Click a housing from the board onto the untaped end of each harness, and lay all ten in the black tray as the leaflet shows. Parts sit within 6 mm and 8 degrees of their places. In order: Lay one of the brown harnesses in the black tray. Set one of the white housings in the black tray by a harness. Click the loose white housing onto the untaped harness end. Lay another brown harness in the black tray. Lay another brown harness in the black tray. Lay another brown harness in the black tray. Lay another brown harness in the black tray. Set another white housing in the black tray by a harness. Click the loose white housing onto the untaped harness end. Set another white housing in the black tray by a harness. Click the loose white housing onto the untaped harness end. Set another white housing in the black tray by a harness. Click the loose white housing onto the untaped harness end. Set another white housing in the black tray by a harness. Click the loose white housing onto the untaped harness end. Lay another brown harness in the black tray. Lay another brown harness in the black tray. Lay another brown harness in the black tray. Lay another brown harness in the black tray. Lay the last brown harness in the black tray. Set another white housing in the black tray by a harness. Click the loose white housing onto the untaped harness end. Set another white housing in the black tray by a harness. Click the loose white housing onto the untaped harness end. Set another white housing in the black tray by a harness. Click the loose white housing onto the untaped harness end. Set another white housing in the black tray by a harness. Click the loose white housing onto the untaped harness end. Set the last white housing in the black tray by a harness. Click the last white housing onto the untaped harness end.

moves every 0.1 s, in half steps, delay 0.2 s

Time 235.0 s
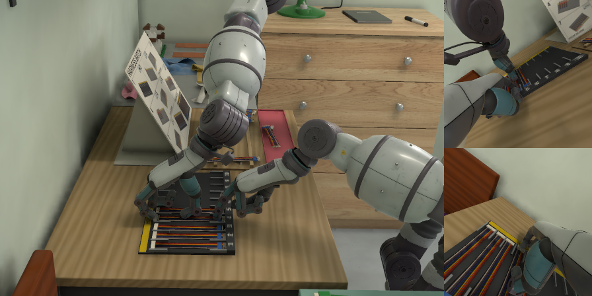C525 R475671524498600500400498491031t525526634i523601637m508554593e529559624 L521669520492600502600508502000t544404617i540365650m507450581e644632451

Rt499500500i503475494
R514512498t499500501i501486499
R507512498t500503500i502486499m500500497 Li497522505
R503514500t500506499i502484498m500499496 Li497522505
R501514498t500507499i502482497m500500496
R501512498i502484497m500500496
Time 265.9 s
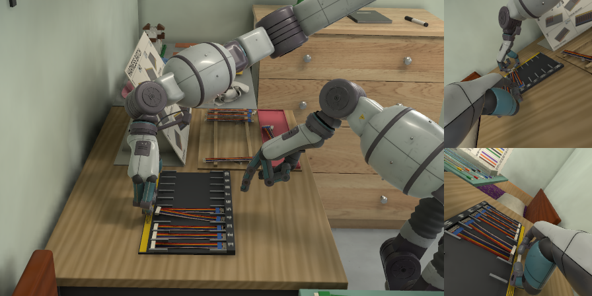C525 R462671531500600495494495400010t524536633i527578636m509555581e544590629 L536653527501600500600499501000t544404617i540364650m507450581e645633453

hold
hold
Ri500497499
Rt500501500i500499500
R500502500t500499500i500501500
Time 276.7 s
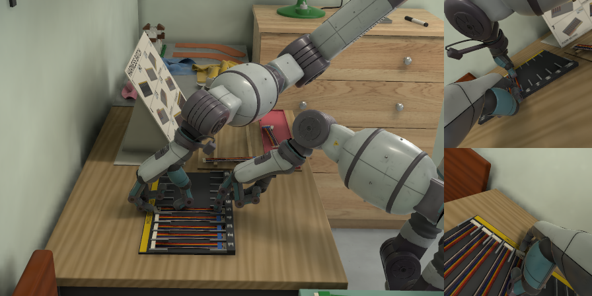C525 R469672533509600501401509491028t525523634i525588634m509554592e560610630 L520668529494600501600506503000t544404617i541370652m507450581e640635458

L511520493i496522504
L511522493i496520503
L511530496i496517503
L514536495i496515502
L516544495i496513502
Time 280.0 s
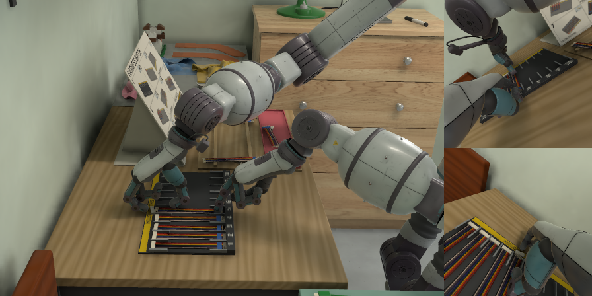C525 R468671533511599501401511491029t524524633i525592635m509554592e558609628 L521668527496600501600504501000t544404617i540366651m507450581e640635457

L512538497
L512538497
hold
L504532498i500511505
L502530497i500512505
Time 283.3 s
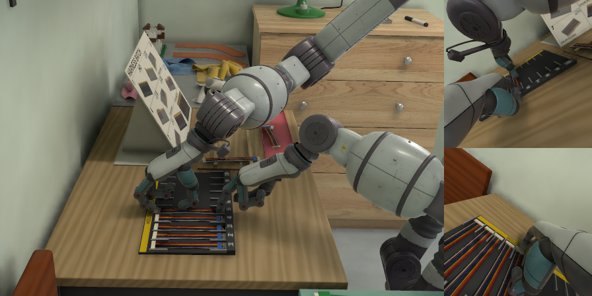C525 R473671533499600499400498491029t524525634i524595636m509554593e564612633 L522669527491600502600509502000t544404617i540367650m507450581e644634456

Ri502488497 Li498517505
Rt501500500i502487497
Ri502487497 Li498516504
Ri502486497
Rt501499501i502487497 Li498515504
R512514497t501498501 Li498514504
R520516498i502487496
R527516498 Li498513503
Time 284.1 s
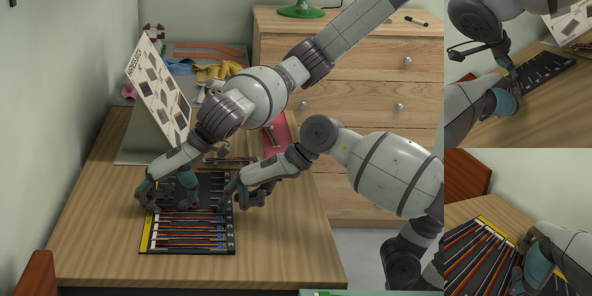C525 R473672533499600499400499491029t524525633i524594636m509554593e564613633 L522669527491600502600509502000t544404617i540367651m507450581e644634456

R530516498 Li498512503
R532516497i503483495
R530516498t500498500i503481495 Li499511503
R528518496i503478494 Li499510503
Ri504474493
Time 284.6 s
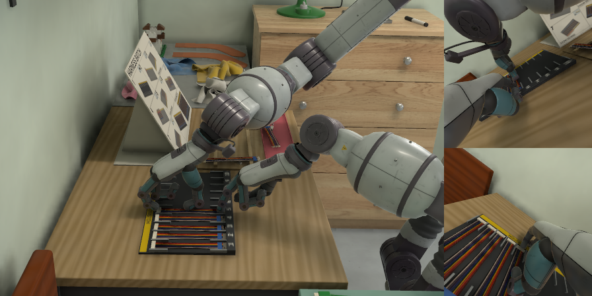C525 R476671533498600499400498491033t525524634i523600636m509554593e565614634 L522669527491600503600509501000t544404617i540367651m507450581e644634456

Rt499501500i504471492
R520518498t499500501i504470494 Li499509503
R514518498t499499502i504468494 Li499508503
R506518499t499498503i505467494
R501520498t499498504i505466493 Li499508503
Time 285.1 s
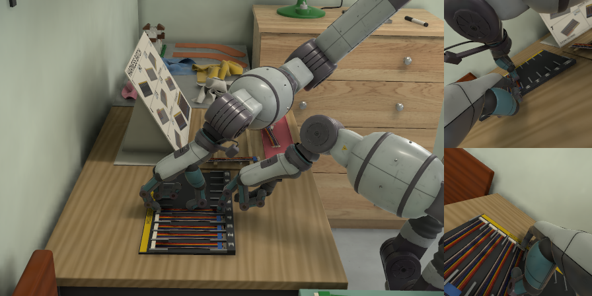C525 R477671533498600499400498491035t524523634i523603637m509554593e566614635 L523669527491600503600509501000t544404617i540367650m507450581e645634456

R504522498
R507522498501500496500i504471491 Li499508503
R508522499502500494500
R507522498502500491500
R504520498501500488500i505474490
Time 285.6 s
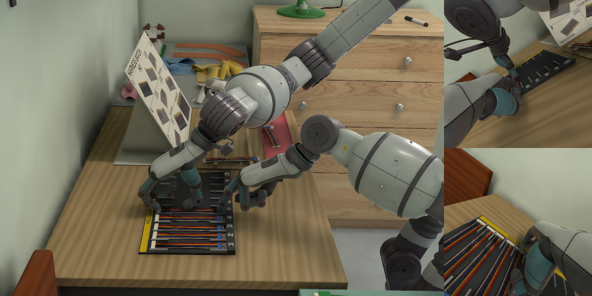C525 R475670533499600500400499491033t523521637i524595639m509554593e565613634 L523669527491600502600509501000t544404617i540365650m507450581e645634456

R501518498501500488500
R497516498502498491500t500501500e489492494 Li499508502
R492514497502498491500i503479491
R488512496500500490500t501502499i502482492 Li499507502
R491508495500500490500i502486494
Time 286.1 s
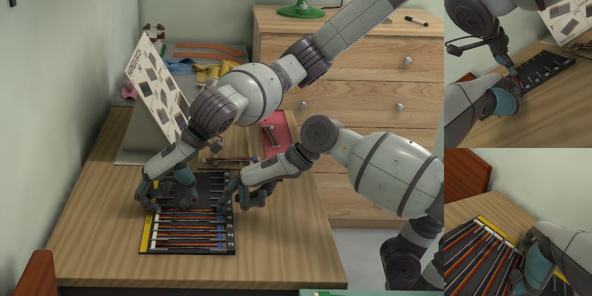C525 R472671533506600501401506491029t523521638i526587637m509554593e562611631 L523669527491600502600509501000t544404617i540365650m507450581e644634456

Ri501491496
R502506497i500495498
Ri500498499
Ri499501501
Ri499503501
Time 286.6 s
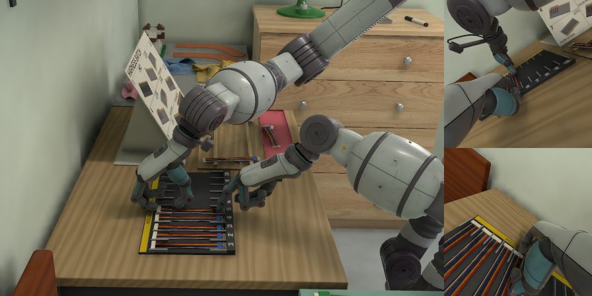C525 R471671533511599501401511491024t524523637i526580634m509554593e559609629 L523669527492600502600508501000t544404617i540365649m507450581e644634456

Ri499505502 Li498507503
Ri498506502
Ri498508502
Ri499507502
Ri499506501
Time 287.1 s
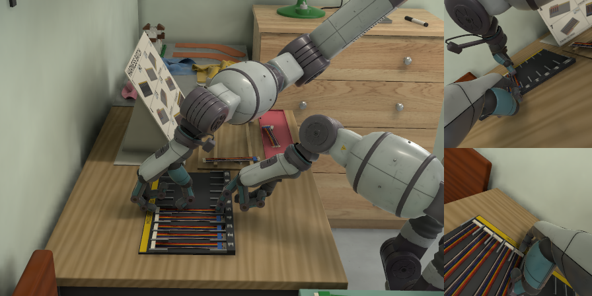C525 R471671533511599501401511491028t524523637i525588637m509554593e559609629 L523669527492600502600508501000t544404617i540362649m507450581e644634456

Ri499505501 Li499511504
Ri499505501 Li499512505
Ri499505501 Li499513505
Li498514505
Ri499505502 Li498515505
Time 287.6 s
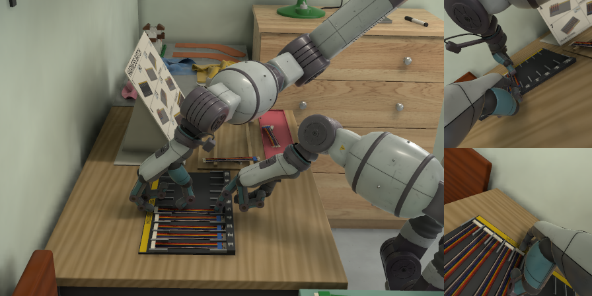C525 R471671533511599501401511491030t524522637i524592637m509554593e559609629 L522670527493600502600507501000t544404617i540360648m507450581e643634456

Ri499505502
L502530497i498516505
R490500500500500500500i499506502 L498516496i498516506
R483488499500500503500 L494500495i498518506e462500501
R483478499501500506500 L492484501e455500503
R490472500499500507500i500498499 L493474509
R500480500i501496499 L497480530i499510502
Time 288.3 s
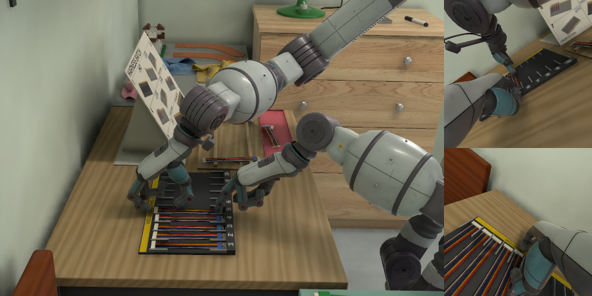C525 R470670533509600501401509491033t524522637i523598639m509554593e559609629 L522668527495600501600505502000t544404617i540364650m507450581e641634456

R502488501 L496492548i501500500
R502498501499500502500 L499512547i501491497
L497524533i501488497
L500524510i501488496
R501504498 L503516490
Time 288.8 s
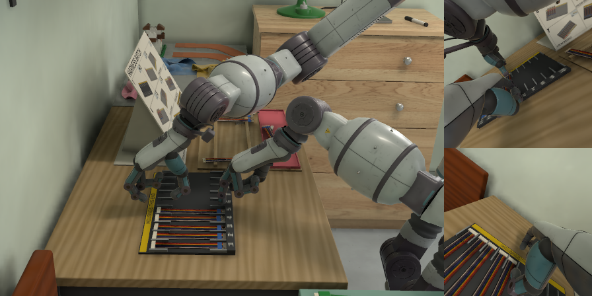C525 R468664533505600500401505490032t524523637i524595638m509554593e558608631 L520665535500600500600500502000t544404617i539376653m507450581e634637463

L504510475
L504508472
L501506473
L501504473
L502504471i497501500
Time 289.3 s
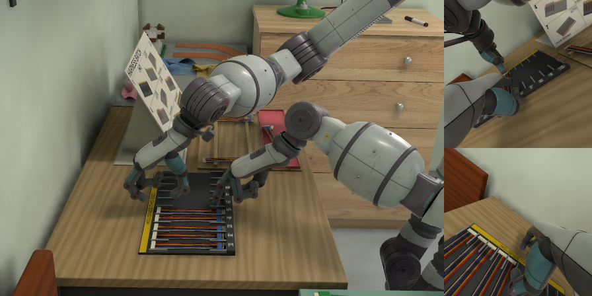C525 R468664533505600500401505490032t524523637i524595638m509554593e559608631 L520668533500600500600500501000t544404617i542363649m507450581e635636462

L502504471
L502504474i496501501
L502504478i496501501
L501504483
L500504487i497502501
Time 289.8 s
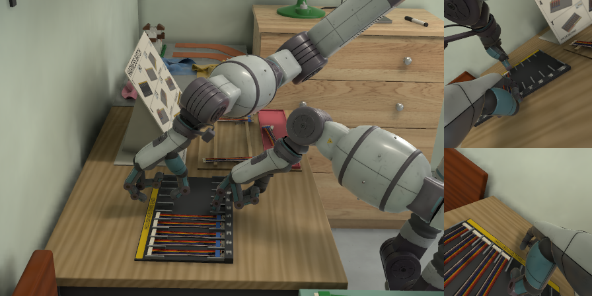C525 R468664533505600500401505490032t524523637i524595638m509554593e559608631 L520668527500600500600500501000t544404617i541363649m507450581e637635457

hold
Li497503501
L501504496
Li496503501
hold
Li496503502
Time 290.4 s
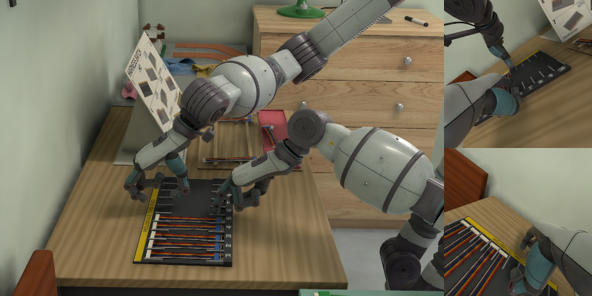C525 R468665533505600500401505490032t524523637i524595638m509554593e559608631 L520668525500600500600500500000t544404617i540363649m507450581e638634455

hold
Li496504502
Li497503501
L501504496500496497500i497502501
Li497503501
hold
Li496503501
R501500498 Li496504501
R504498498
hold
Li496504502
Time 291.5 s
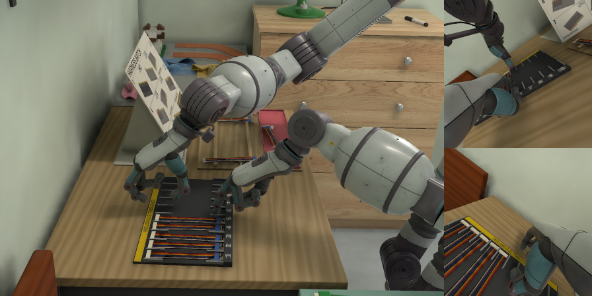C525 R468665533505600500401505490032t524523637i524595638m509554593e559608631 L521668525500600500600500501000t544404617i540363649m507450581e638634455

hold
Li496505502
R502496501t500501497i500497497 L500500497e496500499
R504482508500498500500t500505497i501494497 L500486503e489500501
R509474525500492500500t500508497i501491497 L499470504
R520480556502484501500t500510499i501490499e510488571 L499452502
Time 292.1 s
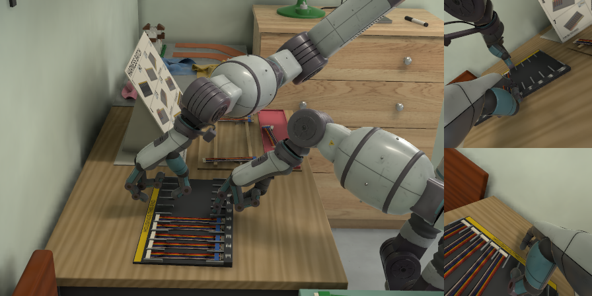C525 R469664533505600500401505490031t524523636i524594638m509554593e559608631 L520668525500600500600500501000t544404617i540364650m507450581e637634455

R532494583499476502500i500495500e526488604 L500446487i502498499
R538502601499472502500t500503500i500495500e536486619 L499452456i503497499
R540502605499470502500t500499500i500497500e542480622 L499466433i503497499
R541502600498468499500t500499500e544472620 L501480437
R538500601498468499500t500502500e544464616 L500486457
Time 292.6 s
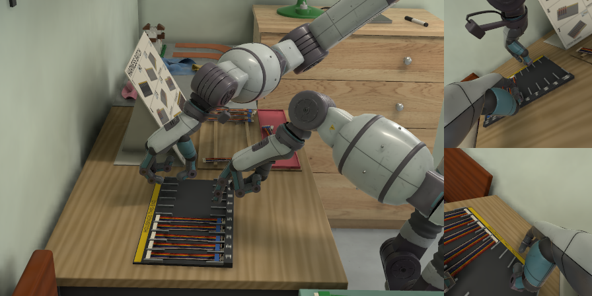C525 R474660548503600501403503475014t524534633i526583635m509554593e563606651 L520657521500600500600500502000t544404617i538366650m507450581e635632452

R539502603497470500500t500501499i500498499e547458610 L500492477
R538502608497470500500i500500501 L499496489
R535502608497468500500i500499500 L501500496
R532502606498468499500t501505499i501496499m500500498
R530502605498470499500t500500501i500501500m500500499
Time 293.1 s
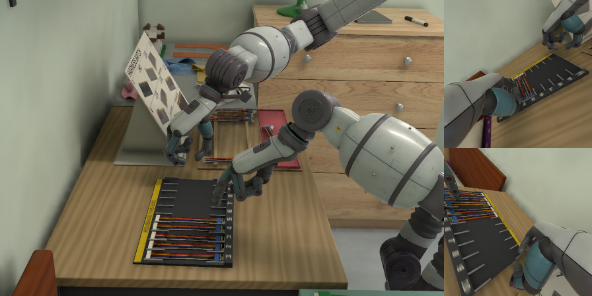C525 R484660574501600501414501450013t524534633i526580635m509554593e575596680 L520653511501600500600499502000t544404617i540364650m507450581e636628444

R526500606496470499500t500501501m500500501 L498500499
R524502610496470499500i499503501m500500501
R520500612497470500500
R518500610497468500500
R515500611497468500500
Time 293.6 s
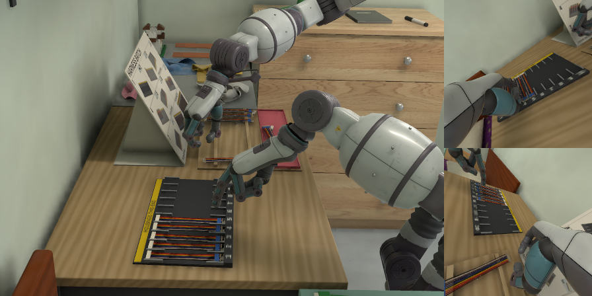C525 R492660602500600500431500428012t524536633i526581635m509554593e587582701 L520653511501600500600499502000t544404617i540364650m507450581e636628444

R513502611497470498500
R510502611497470498500e526470528
R508502610497470500500e524478521
R507502612497470500500e521486516
R507500612498468499500e515492509
